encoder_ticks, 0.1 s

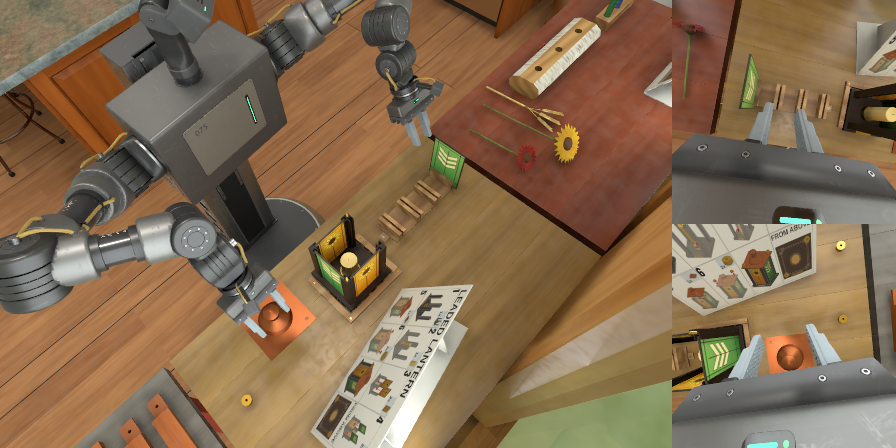R joints 135 37 -122 124 -65 1 -6, 529 -259 245, 44 0 -90, 0 -100 0, 60. L joints 134 54 -115 134 -71 -2 -16, 486 319 240, 47 -6 -88, -8 -100 2, 31. Torso joints 667. Base. Camera 854 -311 1142, -36 30 -88, 75 66 -8
3579,2465,660,3464,1311,2058,1977,60,3568,2657,736,3573,1235,2031,1870,31,667,0,0,2048

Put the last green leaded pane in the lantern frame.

3577,2466,660,3463,1312,2056,1976,60,3544,2735,696,3522,1255,1985,1738,31,668,0,0,2048
